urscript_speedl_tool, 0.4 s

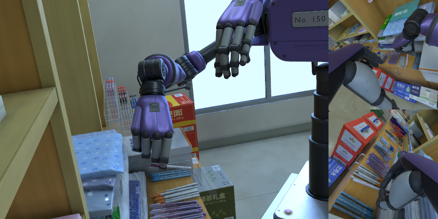R -80 565 1093, -14 99 -1, 7 0 -100, 0, tips 29 68 195, 32 95 199, 11 78 114, -17 74 101, -38 72 92. L 215 272 1228, 0 100 0, 58 0 81, 168, tips 26 19 216, 37 -182 218, 7 -183 219, -22 -184 213, -49 -181 180. Camera 1451, -4 32 95, 99 12 0

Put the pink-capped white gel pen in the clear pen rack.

speedl(in_tool([0.002, -0.003, -0.001, 0.00, 0.00, 0.00]), a=5) # right
rq_move(255) # right
set_thumb([-0.003, -0.012, 0.009]) # right
set_index([-0.004, 0.010, 0.008]) # right
set_middle([0.000, 0.003, -0.008]) # right
set_ring([-0.002, 0.004, -0.007]) # right
set_little([-0.003, 0.003, -0.009]) # right
speedl(in_tool([0.000, 0.000, 0.000, 0.00, 0.00, 0.00]), a=5) # left
rq_move(0) # left
set_thumb([0.000, 0.000, 0.000]) # left
set_index([0.000, 0.000, 0.000]) # left
set_middle([0.000, 0.000, 0.000]) # left
set_ring([0.000, 0.000, 0.000]) # left
set_little([0.000, 0.000, 0.000]) # left
